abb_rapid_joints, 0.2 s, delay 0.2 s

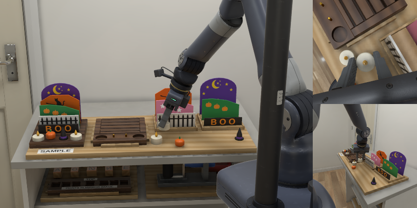R joints -17 35 101 31 29 114, 489 194 77, 22 33 -92, 85 -53 1, 35. Torso joints 512. Camera -976 774 708, 88 -33 -34, -36 -93 -1
MoveAbsJ [-17.5,34.8,100.8,30.8,29.2,114.4], vmax, fine, tool0;
g_MoveTo 35.0;
Set_torso [512.4];

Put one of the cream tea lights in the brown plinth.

MoveAbsJ [-26.7,37.2,94.1,24.7,30.1,127.1], vmax, fine, tool0;
g_MoveTo 31.2;
